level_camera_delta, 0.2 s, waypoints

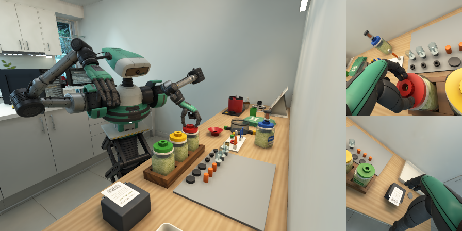R -259 125 672, -1 100 -1, 80 0 -60, 96, tips 15 -12 123, 21 106 124, 4 106 125, -13 107 122, -28 104 102. L 91 316 926, 1 100 -1, -100 1 8, 47, tips 16 -16 124, 24 -78 125, 6 -78 125, -10 -41 66, -22 -39 59. Base. Camera 491, 0 27 96, 100 1 0

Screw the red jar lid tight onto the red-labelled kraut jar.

R501500500 L500500501501485500491t499494500i500506500m500506500r500501500l500500500 B500500500
